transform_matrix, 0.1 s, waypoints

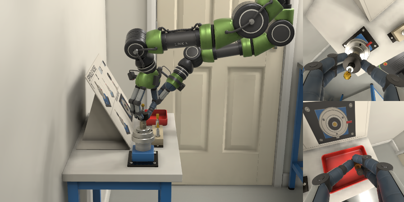R 526 -324 88, 52 -37 -77, -37 -91 19, 0, tips 0 -7 145, 12 7 146, -12 10 147. L 628 68 160, 15 11 -98, -78 -59 -18, 23, tips 0 20 144, 12 -20 146, -12 -20 146. Base. Camera 789 1486 626, -13 -95 -28, -99 13 0
right matrix: 0.770 -0.367 0.521 0.526 -0.185 -0.911 -0.368 -0.324 0.610 0.187 -0.770 0.088; gripper: 0.000; thumb: 0.000 -0.007 0.145; index: 0.012 0.007 0.146; middle: -0.012 0.010 0.147
left matrix: 0.603 -0.784 0.147 0.628 -0.798 -0.593 0.108 0.068 0.002 -0.182 -0.983 0.160; gripper: 0.023; thumb: 0.000 0.020 0.144; index: 0.012 -0.020 0.146; middle: -0.012 -0.020 0.146
base: 0.000 0.000 0.000

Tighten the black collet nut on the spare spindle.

right matrix: 0.770 -0.370 0.520 0.526 -0.189 -0.911 -0.367 -0.323 0.609 0.185 -0.771 0.089; thumb: 0.000 -0.003 0.144; index: 0.012 0.005 0.146; middle: -0.012 0.004 0.145
left matrix: -0.201 -0.964 0.175 0.628 -0.980 0.197 -0.038 0.071 0.002 -0.179 -0.984 0.161; gripper: 0.009; thumb: 0.000 -0.014 0.127; index: 0.012 0.008 0.134; middle: -0.012 0.006 0.135
base: 0.000 -0.001 0.000
